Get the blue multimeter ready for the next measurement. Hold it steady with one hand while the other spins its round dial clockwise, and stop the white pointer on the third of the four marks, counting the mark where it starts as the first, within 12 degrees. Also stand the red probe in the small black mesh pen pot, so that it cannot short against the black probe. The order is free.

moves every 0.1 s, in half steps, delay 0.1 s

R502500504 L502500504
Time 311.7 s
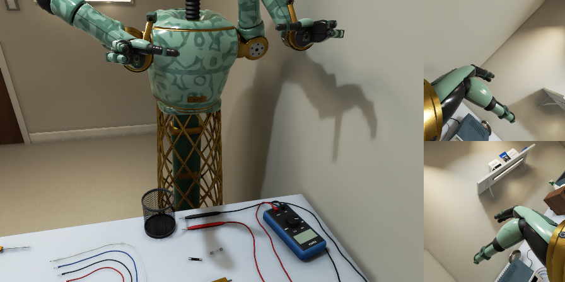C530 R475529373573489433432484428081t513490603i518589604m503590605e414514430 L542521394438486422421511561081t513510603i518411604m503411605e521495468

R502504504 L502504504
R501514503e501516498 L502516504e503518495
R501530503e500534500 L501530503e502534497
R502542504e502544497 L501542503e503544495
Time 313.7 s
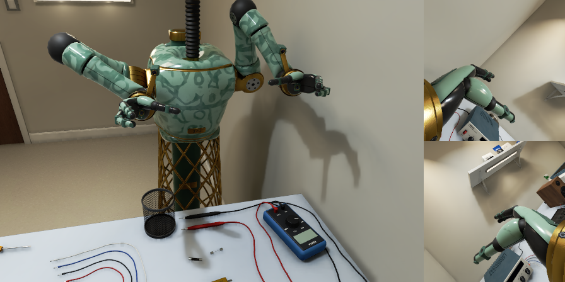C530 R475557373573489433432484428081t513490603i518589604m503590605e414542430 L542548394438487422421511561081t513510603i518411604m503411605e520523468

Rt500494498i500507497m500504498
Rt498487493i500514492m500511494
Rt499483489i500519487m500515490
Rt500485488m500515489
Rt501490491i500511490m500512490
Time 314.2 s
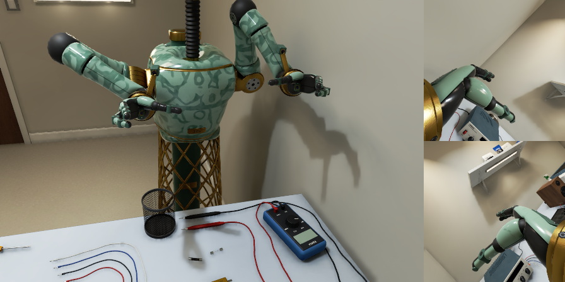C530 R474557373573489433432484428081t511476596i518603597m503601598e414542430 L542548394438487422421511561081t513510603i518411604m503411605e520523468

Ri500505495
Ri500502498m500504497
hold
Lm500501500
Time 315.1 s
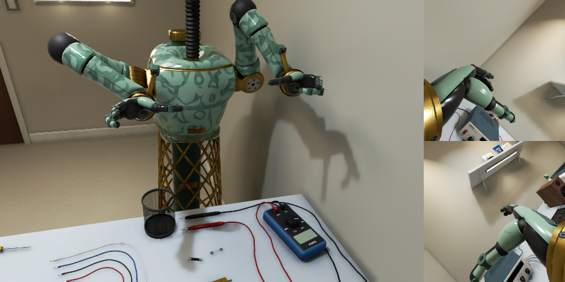C530 R475557373573489433432484428081t513469589i518610590m503611591e414542430 L542548394438487422421511561063t513510603i514411604m504458580e520523468

hold
hold
hold
R510496506498494503500t500506506i500490507m500491507 L502500504t500492501i500508501m500500499
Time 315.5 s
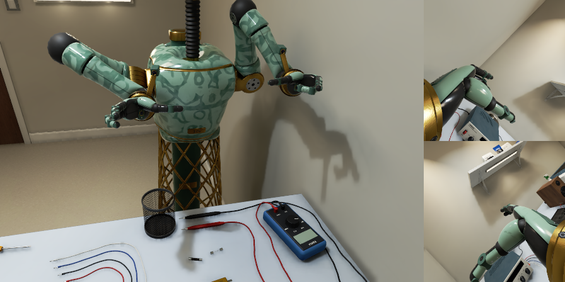C530 R475557373573489433432484428081t513469589i518610590m503611591e414542430 L542548394438487422421511561061t513510603i513411604m505463563e520523468

R522494510494488506500t500510508i500492506m500493506 Lt500489501i500512501e512498502
R533492514493482508500t500508507i500495503m500498501 L502498505t500487501i500511501
R543492517491476511500t500499499i500498502m500498502 Lt500495500
R545492521490470513500t500502502i500496503m500495504 Lt500495500i500504500
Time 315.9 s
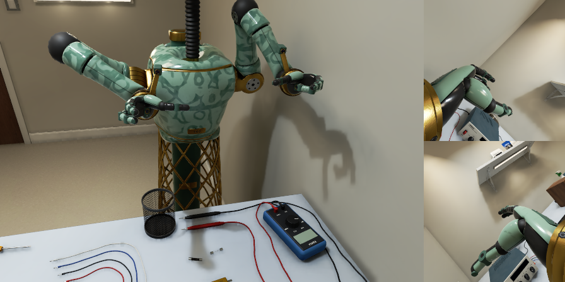C530 R482555376582491444443477421081t513476596i518603595m503606595e414541430 L542548394438487422421511561043t513498605i513423605m505463563e522522469

R547492522489468515500t500499499i500496503m500495504 Lt500491500i500511500m500500499
R548494525488468516500t500502501m500495503 Lt500497500i500502500m500500499
R548496529488468516500t500502501 Lm500501500
R544498532488470516500t500505503i500498501 Lm500500501
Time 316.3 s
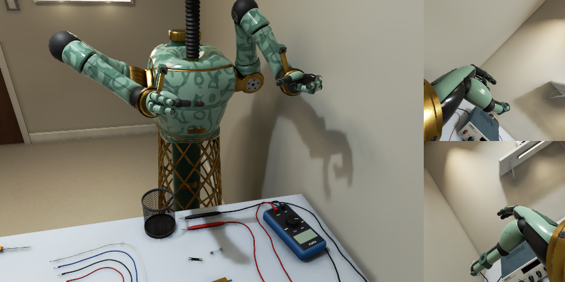C530 R492554381594498466467465412081t513477596i518599598m503600599e414541431 L542548394438487422421511561036t513494605i513428605m505463562e522522469

R542500535488470516500t500515506i500489504m500493502
R540502539487470515500t500500499i500500501m500500501
R537506540486470517500t500504502i500498501m500498501
R536508541486470517500t500494498i500505498m500503499
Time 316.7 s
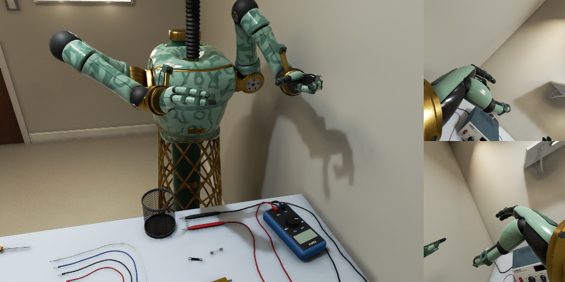C530 R501555390599508488493453412081t513483599i518596600m503597601e415541430 L542548394438487422421511561038t513495605i513426605m505463563e522522469

R534510542486470517500t501497499m500502499
R530514545486470517500t500497498
R527516545483472518500 L502502501
R526518544483472518500 L501510498504500500500
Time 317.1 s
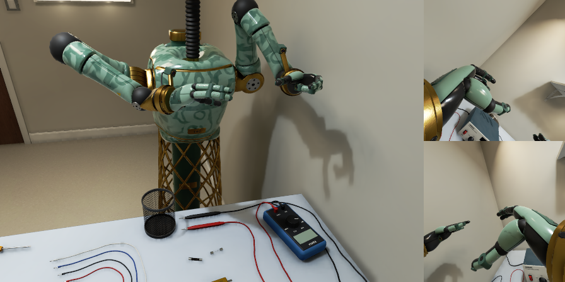C530 R508559399597521508518444419081t513480598i518598599m503599600e415542429 L542548394438487422421511561038t513495605i513426605m505463563e522522469

R523520545483472518500 L501520494513500501500e513498498
R520520546481474517500 L502530488521498500500e520494502
R520524546481474517500 L503538483526498499500e521496500
R518526545481474517500 L502544480531498497500e517498498
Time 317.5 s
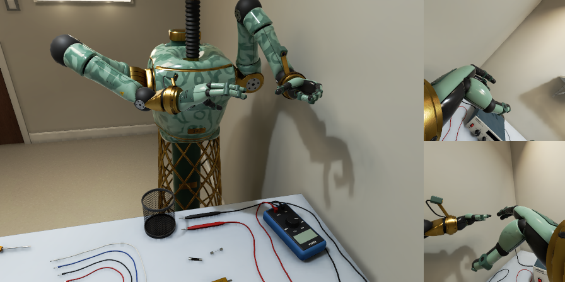C530 R513564409590536523542438434081t513480598i518598599m503599600e416543427 L542555391439498421421502561038t513495605i513426605m505463563e525522469

R515530543479474516500 L502550480534498496500e520498497
R513532542479474516500 L501550482535498495500
R511532541478476515500 L502550485535496495500
R510534540477476517500 L501550487535496495500
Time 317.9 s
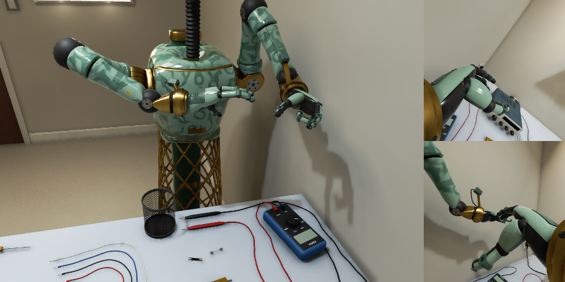C530 R515572418580551532560435454081t513480598i518598599m503599600e419543425 L543567386441521422419489558038t513495605i513426605m505463563e527522469

R510538540475476516500 L501550487535496495500
R510540535475478516500 L501550489534494492500
R509540533475478516500 L503550490534494492500
R508542530473480515500 L504550493533494491500
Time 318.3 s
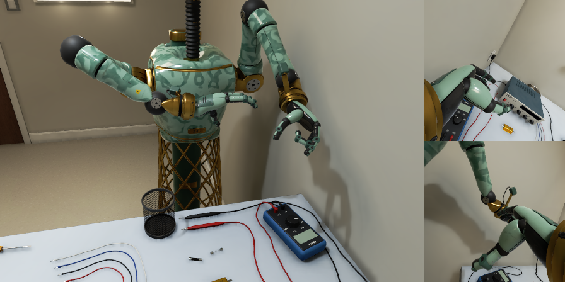C530 R517581425567566534574437478081t513480598i518598599m503599600e425541424 L543579383445544429417479551038t513495605i513426605m505463563e528523466

R508544527473480512500 L505550496534494489500
R508544523471480511500 L504548498532492488500
R510546519470482513500 L504546498532490488500
R512546516470484513500 L505546498532490488500
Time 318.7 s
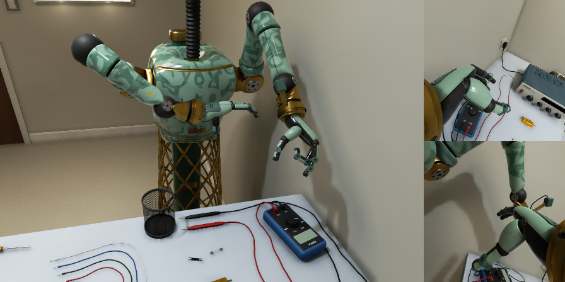C530 R518591429555579527581442503081t513480598i518598599m503599600e432540423 L544590382454565440412474540038t513495605i513426605m505463563e532525462

R514546512468486512500 L509544500530490487500
R514546508468486512500 L508542502530490487500
R515546506467488509500 L507540504530488487500e517526466
R517546503466490508500 L508538507528486486500e509528464
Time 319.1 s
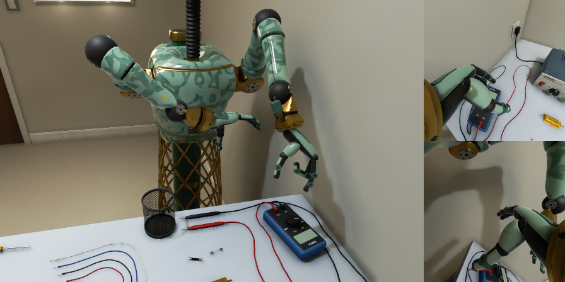C530 R521602430546588511584452525081t513480598i518598599m503599600e439542421 L547600382466582454407476526038t513495605i513426605m505463563e536529455

R519544499466490508500 L509538508527484485500e500532463
R522544494467492506500e517552470 L511536509527484485500
R525544493467492506500e500594456 L510532510528482486500
R525540489464494507500e503602463 L510530510528482486500
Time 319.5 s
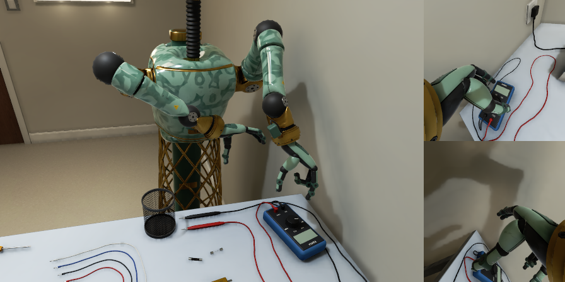C530 R527612428541591491584466542081t513480598i518598599m503599600e442555414 L550609384480593469402482509038t513495605i513426605m505463563e535535448

R528538483463498504500e516576479 L509528512526482487500
R531534481464502503500e534554492 L512526516525480489500
R534532480462504502500 L513524517525478489500
R535528478462504502500 L512520516523480488500
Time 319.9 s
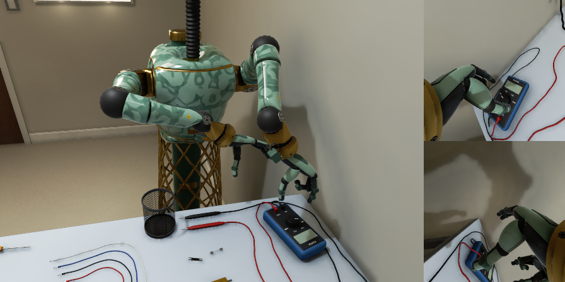C530 R534619422538586466585482549081t513480598i518598599m503599600e448569411 L553615386493599487401491491038t513495605i513426605m505463563e533544441

R534524473464504503500 L510518515519482490500
R531522474466506504500 L507514513516486493500
R529518477469508501500 L505510512512490495500
R522514481477506501500
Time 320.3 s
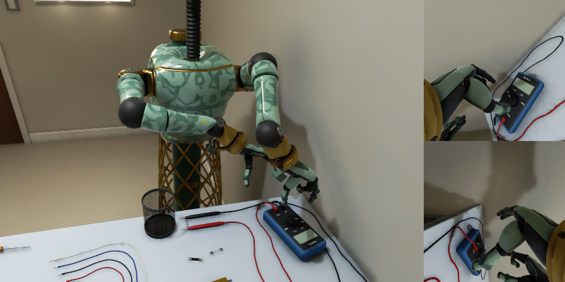C530 R541624415534575444588496548081t513480598i518598599m503599600e457575412 L555618389499600499402499479038t513495605i513426605m505463563e532552437

R514508487484504500500 L499500506501498498500
R505504496491502500500
hold
hold
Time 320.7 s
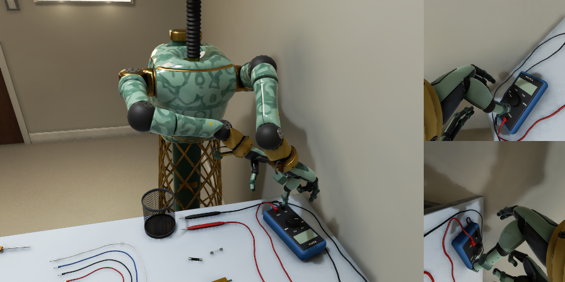C530 R543625412533571437589500546081t513480598i518598599m503599600e459576413 L555618389500600500402500478038t513495605i513426605m505463563e531552437

hold
hold
R499500502
hold
L498498508
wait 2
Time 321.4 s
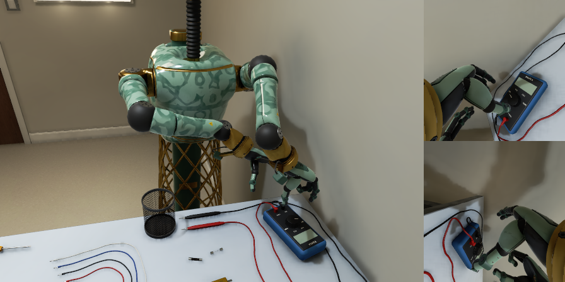C530 R543625412533571438589500546081t513480598i518598599m503599600e459576413 L555618390500600500402500478038t513495605i513426605m505463563e531552437

hold
R501506494 L497510505t500496500i500503500m500500499
R505516487 L497520505500502500500t501483499i501516499m500500498
R512524479500502500500 L499528506t500494500i500506500m500500499
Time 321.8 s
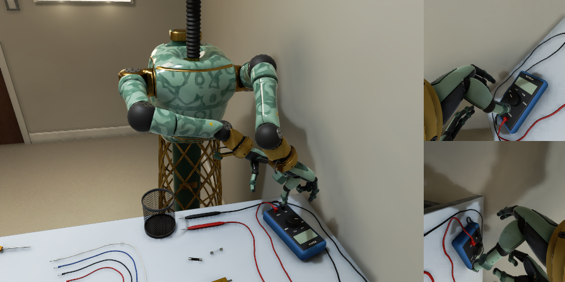C530 R544626411533571438589500546081t513480598i518598599m503599600e460577413 L555620390500600500402500478036t513493605i513428605m505463563e531553437

R516530472 L499536506t501480497i501520497m500500498
R517536470 L499538506t499507500i499493500m500500501
R514536471 L499536506
R510532478498502499500 L499530506500502500500
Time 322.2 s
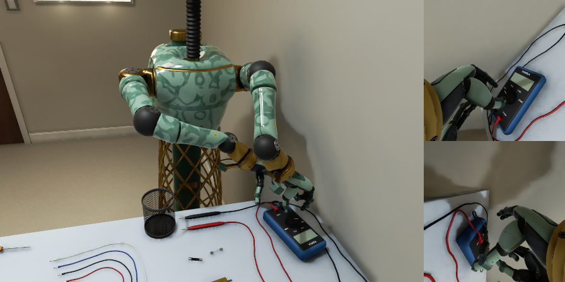C530 R548633405532571437589500546081t513480598i518598599m503599600e464581415 L555628390500600500402500479019t513483604i513438605m505463561e531557435

R506530485 L497524505
R504526493 L497522505
R500522496 L497518505
R499516497 L497512505
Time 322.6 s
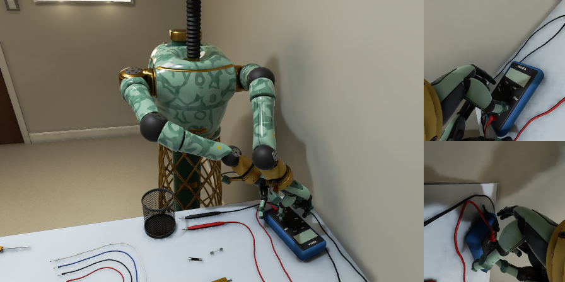C530 R550640401532570437589500545081t513480598i518598599m503599600e466586417 L555633390500600500402500480033t512492604i513430605m505463562e531560435

R498510499 L498508503
R497506501
R496502502
hold
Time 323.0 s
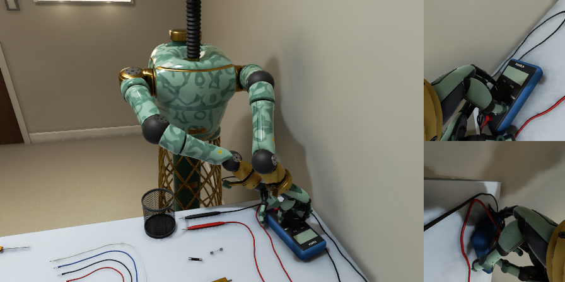C530 R550642400532570437589500545081t513480598i518598599m503599600e466587417 L555635390500600500402500480033t512492604i513430605m505463562e531561434

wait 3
R495500504
R494498506
hold
hold
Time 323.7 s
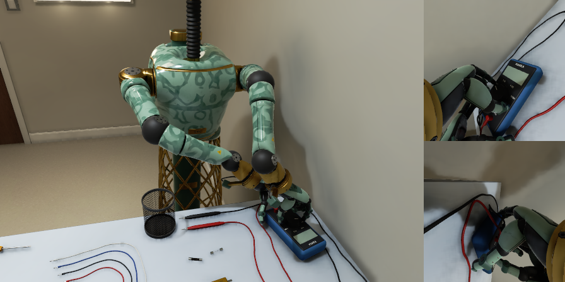C530 R550642401532570436589500545081t513480598i518598599m503599600e466587417 L555635390500600500402500480033t512492604i513430605m505463562e531561434

hold
Rt500504503i500496503m500495503 Lt500494500i500505500
hold
Ri500495503m500495503 Li500505500
Ri500493504m500495503 Lt500496500i500505500
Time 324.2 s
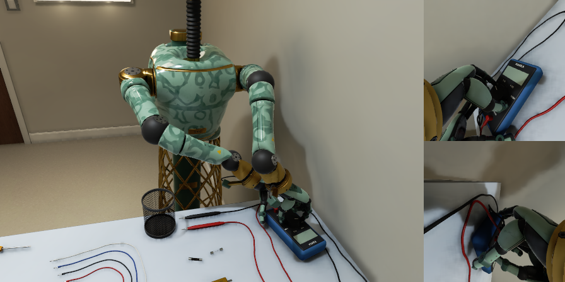C530 R550642401532570437589500545081t513484600i518595601m503595603e466587417 L555635390500600500402500480026t512487604i513434605m505463562e531561434

Ri500494503m500495502 Lt500496500i500505500
Rt500503501i500499500m500495502 Li500505500
Rt500502501m500495501 Lt500496500i500505500
Rt500501500m500496501 Lt500496500i500504500
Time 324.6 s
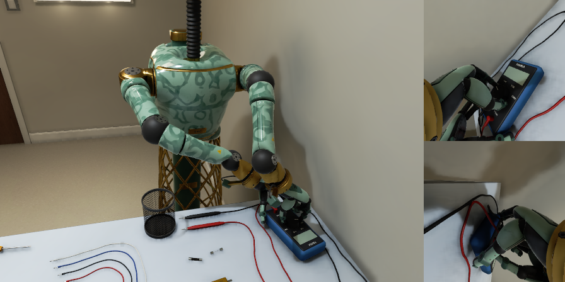C530 R550642401532570437589500545081t512486601i518591603m503589605e466587417 L555635390500600500402500480020t512484604i513440605m505463562e531561434

Rm500494500 Lt500496500i500504500
Ri500502499m500495500 Lt501500500i500501500
Rm500495500 Lt501494499i501507499m500500499
Rt501499499m500495500 Lt502486497i502513496m500500497
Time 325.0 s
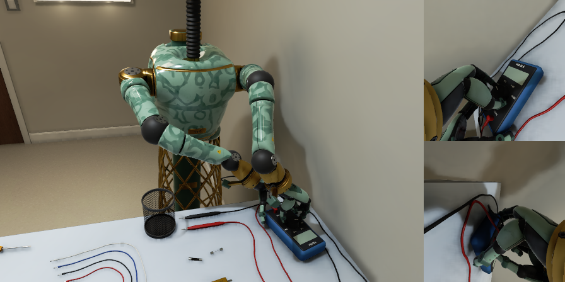C530 R550642401532570436589500545081t512486601i518593602m503583605e466587417 L555635390500600500402500480017t513482604i513442605m505463562e531561434

R496500502m500495500 Lt502480495i503518494
Rm500499500 Lm500500497
Rt500506502i500496501m500498500 Lt502480495i502517495m500500497
Rt500513504i500492503m500496500
Rt500518504i500489503m500493500 Lm500500497
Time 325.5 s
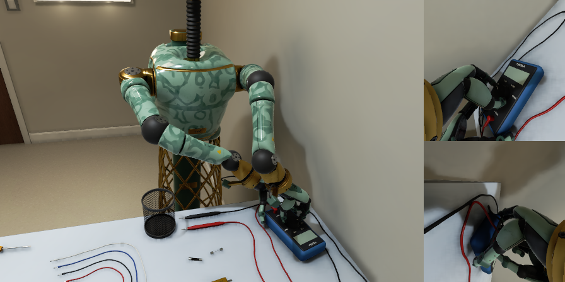C530 R550642401532570437589500545081t513487601i518592602m503581605e466587417 L555635391500600500402500480016t513481604i514443605m505463558e531561434

Rt500515503
Rt500515504i500490503m500488500 L500500504
Rt500515504m500485499 Lm500500498
hold
Rt502518504m500487499
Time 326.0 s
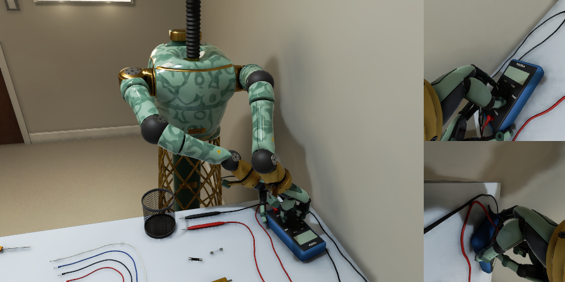C530 R549642401532571437589500545081t512489603i518585605m503581605e466587417 L555635391500600500402500480015t513481605i514443605m505463554e531561434

Ri500493502 Lm500499498
Lt501493499i501506499m500500501
Lt500504500i500496500m500500502
Lt500505500i500495500m500501504
Li499496500
Lt501502500m500500503
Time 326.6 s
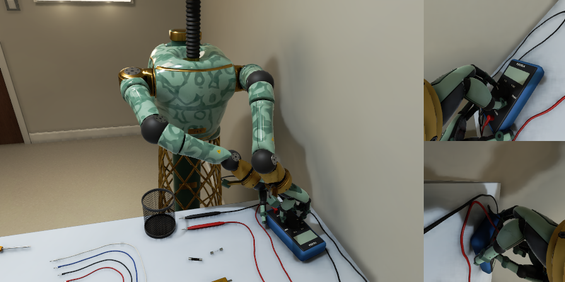C530 R549642401532571437589500545081t512488603i518586605m503581605e466587417 L555635391500600500402500480021t513485605i514439605m505463557e531561434

Lt502501500i499500500
Lt502499500i499501500
Lt501495499i500505499m500500501
Rt503520504i499491502m500488499 Lt500488498i500511498
Lt500484497i501515497m500500501
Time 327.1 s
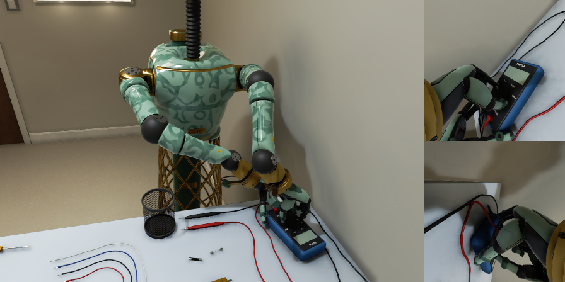C530 R549642401532571437589500545081t512488603i517586605m503581605e466587417 L555635391500600500402500480018t515482604i513442605m505463559e531561434

Lt497486498i502514497
Li503513497
Lt497486498i504513497m500500501
Lt496485497i504514496
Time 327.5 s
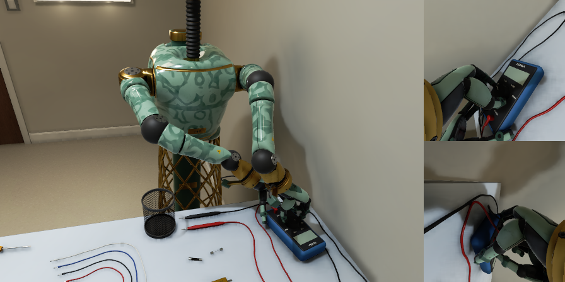C530 R549642401532571437589500545081t512489603i517586605m503581605e466587417 L555635391500600500402500480016t512481605i514443605m505463560e531561434

Li504514496
Lt497484497i504515496
Lt498483498
Li501516496
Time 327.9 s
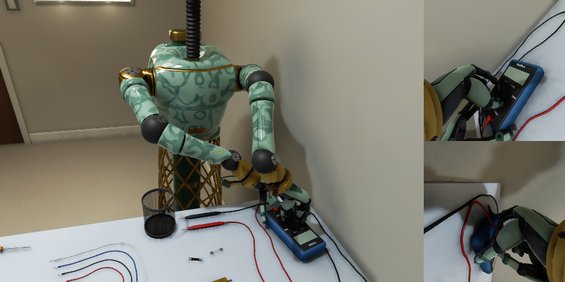C530 R549642401532571437589500545081t512489603i517586605m503581605e466587417 L555635390500600500402500480012t504478604i522444605m505463560e531561434

Lt501484498i498516496
Lt497499500i503503500
Lt496502500i503500500
Lt496503500i503498499
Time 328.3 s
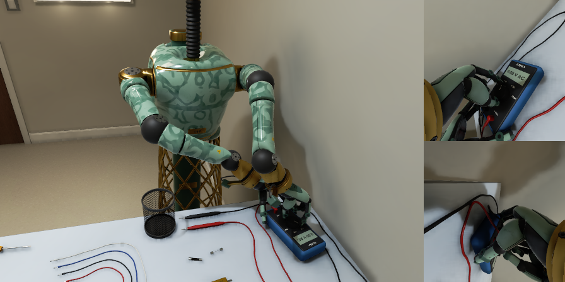C530 R549642401532571437589500545081t512489603i517586605m503581605e466587417 L555635390500600500402500480008t499476604i528446606m505463560e531561434

Lt500505500i499496499
Lt508507500i493494500
Rt503518504m500487500 Lt514508500i486493500
Lt516506500i485495500
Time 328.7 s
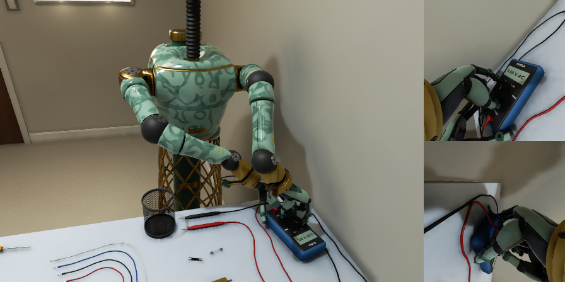C530 R549642401532571437589500545081t512489603i517586605m503581605e466587417 L555635391500600500402500480018t504482605i523440605m505463560e531561434

Lt511500500i490501500
Lt505492499i496509499
Lt502486498i500515498
Lt498485497i502515497
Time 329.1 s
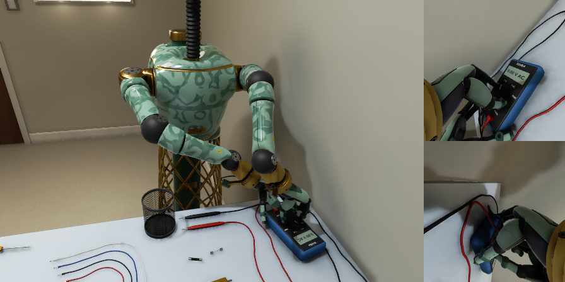C530 R549642401532571437589500545081t512488603i517585605m503581606e466587417 L555635391500600500402500480017t514482605i513443605m506463560e531561434

hold
hold
Lt498486497i503513496
Lt498486497i503513496
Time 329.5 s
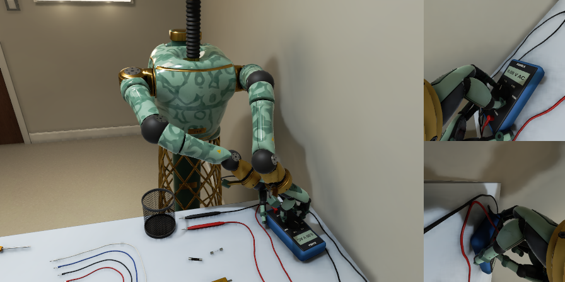C530 R549642401532571437589500545081t512488603i517585605m503581606e466587417 L555635391500600500402500480016t511481605i514443605m506463560e531561434

Lt498485497i503513496
Lt499485497i503513496
Lt499485497i502514496
Lt500485497i501514496
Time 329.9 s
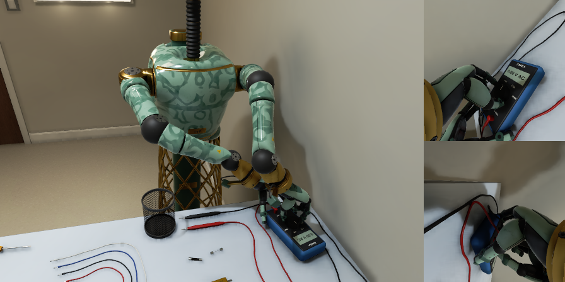C530 R549642401532571437589500545081t512488603i517585605m503581606e466587417 L555635391500600500402500480014t507480604i519444605m506463560e531561434

Lt499499500i502501499
Lt499502501i502499500
Rt503518504i501492502 Lt499504501i503497500
Lt500504500i501497500
Lt503504500i497497500
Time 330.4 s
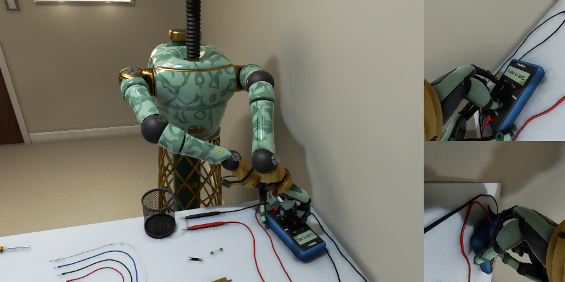C530 R549642401532571437589500545081t512488603i517585605m503581606e466587417 L555635391500600500402500480017t504482605i523442606m506463560e531561434

Lt507503500i492497500
Lt510502500i491498500
Lt508499500i493501500
Lt505494499i497506499
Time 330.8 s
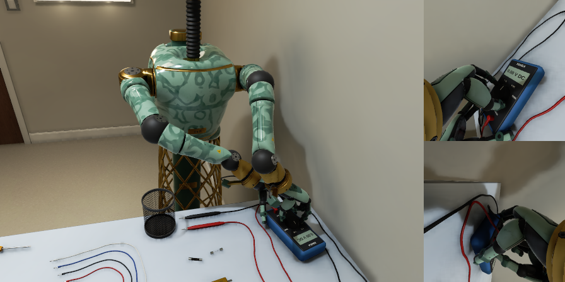C530 R549642401532571437589500545081t512488603i517585605m503581606e466587417 L555635391500600500402500480022t512485605i515438606m506463560e531561434

Lt502487498i500513498
Lt500484497i501515497
Lt498486497i502513497
Lt497487497
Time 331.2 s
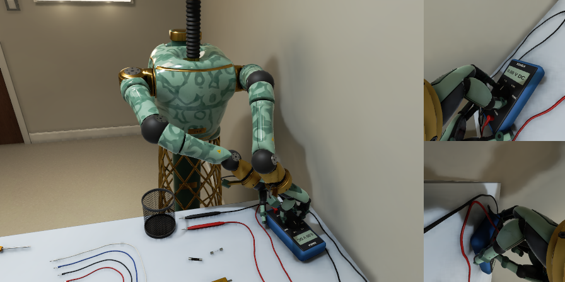C530 R549642401532571437589500545081t512488603i517585605m503581606e466587417 L555635391500600500402500480016t514482605i512443605m506463560e531561434

hold
Rt502517504 Lt499487497
hold
Lt500487497i502513496
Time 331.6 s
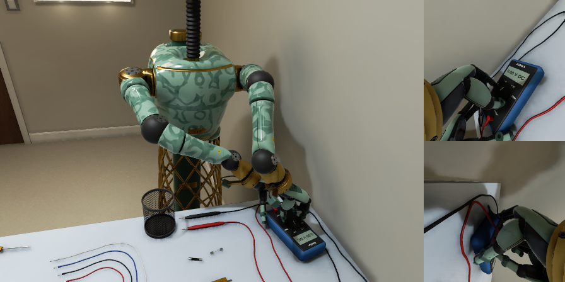C530 R549642401532571437589500545081t512488603i517585605m503581606e466587417 L555635390500600500402500480016t511481604i514443605m506463560e531561434

hold
hold
hold
Lt503489498i500510497
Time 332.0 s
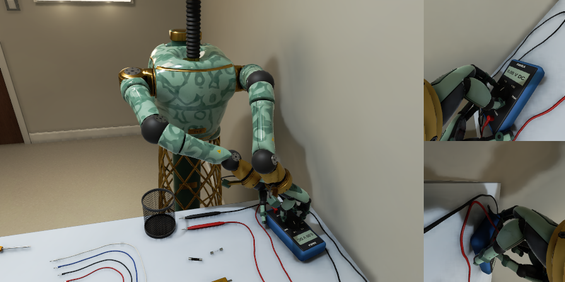C530 R549642401532571437589500545081t512488602i517585605m503581606e466587417 L555635390500600500402500480015t510481604i515444605m506463560e531561434

Lt502497499i500502499
Lt501503500i500496500
Lt501504500i501495500
Li500496500
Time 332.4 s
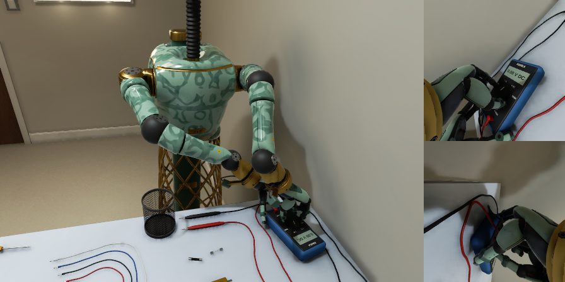C530 R549642401532571437589500545081t512488602i517585605m503581606e466587417 L555635391500600500402500480018t511483604i515441605m506463560e531561434

Lt501502500
Lt501501500i499499500
Lt500499500i500501500
Li499500500m500500501
Lt501499500i498499500m500500502
hold
Rt501511503i500495502m500492500 Lt501506500i499493500
Rt500502501i500499500m500498500 Li500493500
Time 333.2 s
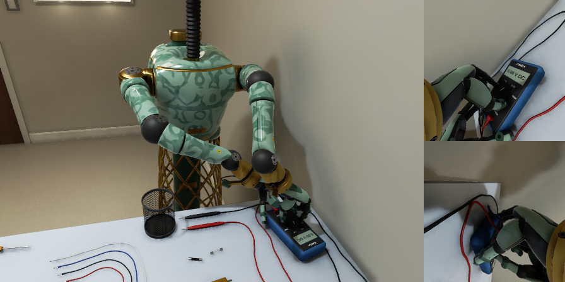C530 R549642401532571437589500545081t512488602i517585605m503581606e466587417 L555635391500600500402500480022t512484604i513437605m506463562e531561434

Rt500499499i500501500m500501500 Lt500506500i500494500
Rt500499499i500499501m500503500
Rt501498499i501500500m500504500
R496502500500500500500t501496498i500503499m500508500
